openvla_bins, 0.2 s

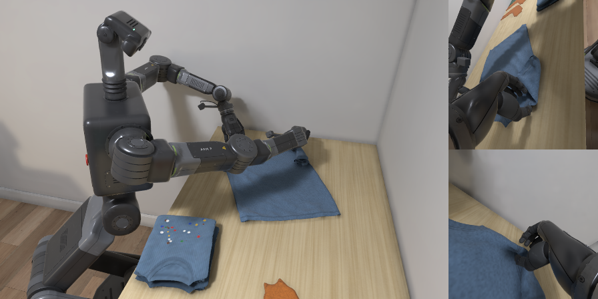R 303 -21 1450, 14 55 82, 28 -82 50, 29, tips 15 25 124, 21 69 125, 4 69 125, -12 69 122, -28 71 109. L 24 -13 1438, 2 84 54, -42 -48 77, 30, tips 15 -24 124, 21 -69 125, 4 -69 125, -13 -70 122, -27 -71 109. Base. Camera 791, -1 -84 -54

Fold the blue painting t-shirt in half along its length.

128 126 126 128 128 128 85 128 126 128 128 130 128 128 130 128 128 131 128 128 131 128 128 128 128 128 128 128 79 128 128 128 128 128 128 128 128 128 128 128 128 128 128 128 128 128 128
